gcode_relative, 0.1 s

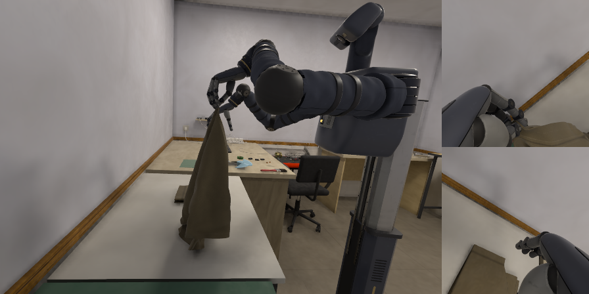R 547 -262 416, 0 0 -100, 100 0 0, 96, tips 15 -12 123, 21 106 124, 4 106 125, -13 107 122, -28 104 102. L 519 91 532, 17 1 -99, -98 -8 -17, 0, tips 14 -50 120, 26 -53 125, 2 -55 126, -13 -48 122, -28 -50 109. Base. Camera 430 800 532, 10 -98 -20, -99 -11 6

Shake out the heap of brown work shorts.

G4 P0
